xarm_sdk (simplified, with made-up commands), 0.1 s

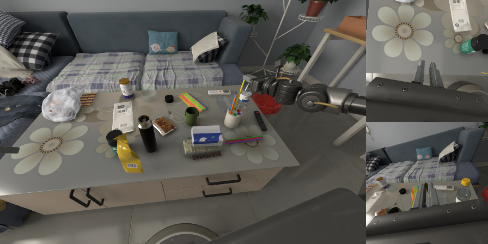R 644 -504 754, 98 7 -21, 7 -100 0, 8. L 560 447 685, 47 -18 -87, -35 -94 0, 14. Base. Camera 127 -24 1098, 67 -21 -71, -30 -95 0
right.set_servo_cartesian([643.5, -504.2, 754.2, -179.8, -78.0, 4.1])
right.set_gripper_position(62)
left.set_servo_cartesian([559.8, 447.2, 685.3, 179.8, -30.1, -20.3])
left.set_gripper_position(105)
base.move(0.0, 0.0, 0.0)

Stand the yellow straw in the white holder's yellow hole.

right.set_servo_cartesian([643.6, -504.2, 747.8, -179.9, -78.0, 4.2])
right.set_gripper_position(69)
left.set_servo_cartesian([559.9, 447.2, 685.3, 179.8, -30.1, -20.3])
base.move(-0.1, 0.0, 0.0)
